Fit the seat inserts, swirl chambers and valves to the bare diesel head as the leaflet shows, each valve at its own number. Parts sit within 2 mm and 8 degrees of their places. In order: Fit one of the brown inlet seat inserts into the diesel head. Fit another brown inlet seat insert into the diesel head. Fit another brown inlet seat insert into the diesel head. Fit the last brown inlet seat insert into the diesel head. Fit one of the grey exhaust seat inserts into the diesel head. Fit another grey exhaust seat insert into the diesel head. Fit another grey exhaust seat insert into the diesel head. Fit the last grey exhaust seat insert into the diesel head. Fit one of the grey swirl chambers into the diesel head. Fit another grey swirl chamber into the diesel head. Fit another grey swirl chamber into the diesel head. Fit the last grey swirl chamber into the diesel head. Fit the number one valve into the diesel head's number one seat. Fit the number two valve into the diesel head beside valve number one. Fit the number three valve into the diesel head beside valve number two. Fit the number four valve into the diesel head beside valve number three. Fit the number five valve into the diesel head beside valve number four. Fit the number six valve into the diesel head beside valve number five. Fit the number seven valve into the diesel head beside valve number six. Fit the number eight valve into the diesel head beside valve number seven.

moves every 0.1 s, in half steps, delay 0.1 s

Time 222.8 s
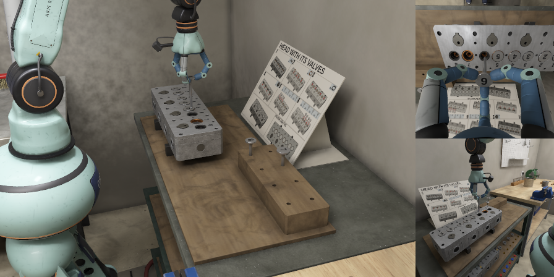C527 R484613565500600500522500598023t500479631i516509630m483510631e420504527

R500504500
R500502500
hold
hold
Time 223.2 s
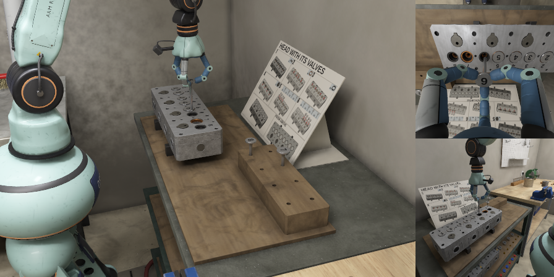C527 R484615565500600501522499598023t500479631i516509630m483510631e421505527

R500500500
hold
R500502500
R501512499499496501500
R503522497499494501500
R501530499
R499536499
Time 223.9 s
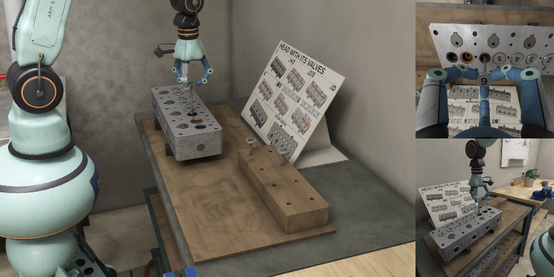C527 R484617565500600500520500598023t500479631i516509630m483510631e423505528

R500540500
R499540501
R497538503
R497538503
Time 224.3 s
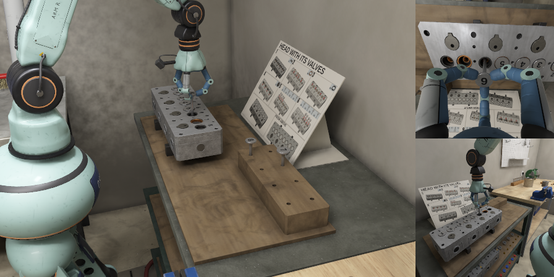C527 R484626565499600500519500598023t500479631i516509630m483510631e427508531

R500538503
R499538501
R499534501
R500528500
